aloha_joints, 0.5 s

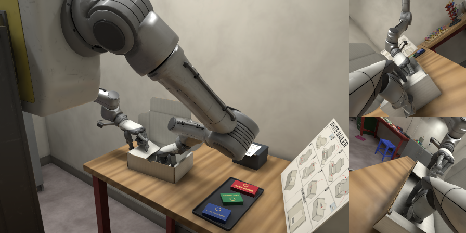R joints 30 35 -64 93 71 -47 -46, 486 -75 2, -1 3 -100, -3 100 3, 4, tips 17 34 119, 19 62 120, 7 48 70, -11 46 62. L joints 40 44 -72 93 116 -29 -75, 501 71 57, 1 -36 -93, -2 93 -36, 24, tips 16 -26 122, 15 -85 127, 7 -47 80, -11 -44 71. Torso joints 914. Base. Camera -362 -634 618, 80 49 -34, 53 -85 1
[0.697, 0.773, -1.261, 1.622, 2.022, -0.506, -1.300, 0.23, 0.016, -0.026, 0.122, 0.015, -0.085, 0.127, 0.007, -0.047, 0.080, -0.011, -0.044, 0.071, 0.529, 0.602, -1.111, 1.621, 1.233, -0.818, -0.800, 0.04, 0.017, 0.034, 0.119, 0.019, 0.062, 0.120, 0.007, 0.048, 0.070, -0.011, 0.046, 0.062, 0.914, 0.000, 0.000, 0.000]

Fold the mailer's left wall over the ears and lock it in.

[0.916, 0.779, -1.599, 1.708, 1.725, -0.308, -0.864, 0.01, 0.016, -0.034, 0.120, 0.018, -0.069, 0.122, 0.007, -0.047, 0.077, -0.011, -0.044, 0.068, 0.521, 0.590, -1.113, 1.582, 1.260, -0.799, -0.845, 0.05, 0.016, 0.036, 0.122, 0.019, 0.065, 0.122, 0.007, 0.049, 0.069, -0.011, 0.046, 0.062, 0.913, 0.000, 0.000, 0.000]
